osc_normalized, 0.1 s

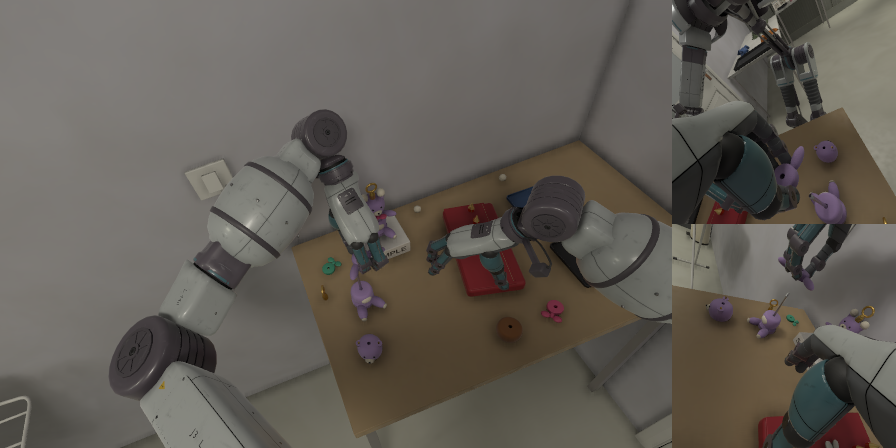R 612 143 101, 0 -1 -100, 25 97 -1, 119, tips 21 -14 152, 30 130 154, 6 130 155. L 583 358 199, 0 -1 -100, 77 64 -1, 30, tips 22 -31 153, 30 -81 154, 6 -81 154. Base. Camera 128 224 872, 61 22 -76, 15 -98 -16

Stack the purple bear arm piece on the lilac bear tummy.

[0.000, 0.000, 0.000, 0.000, 0.000, 0.000, -1.00, 0.000, 0.000, 0.000, 0.000, 0.000, 0.000, 0.000, 0.000, 0.000, 0.017, 0.028, 0.005, 0.001, 0.003, -0.117, 0.75, 0.000, 0.000, 0.000, 0.000, 0.000, 0.000, 0.000, 0.000, 0.000, 0.000, 0.000, 0.000]
